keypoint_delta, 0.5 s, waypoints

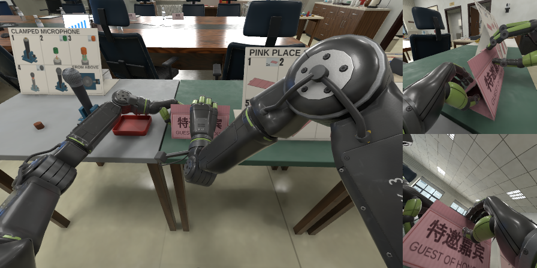R -7 305 457, 5 38 93, 1 -93 38, 23, tips 15 28 124, 21 66 125, 4 66 125, -12 67 122, -28 69 109. L -66 387 498, 65 71 -28, -68 37 -64, 33, tips 20 -24 124, 21 -72 126, 4 -72 125, -12 -66 122, -28 -68 109. Base. Camera 1187, 0 67 75, 100 0 0

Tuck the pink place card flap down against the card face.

R501476526498558450500564477t500499500m500500500r500500500l500500500 L501505499496502499502499505t495504501i499502499m500500500r500500500l500500500 B500500500
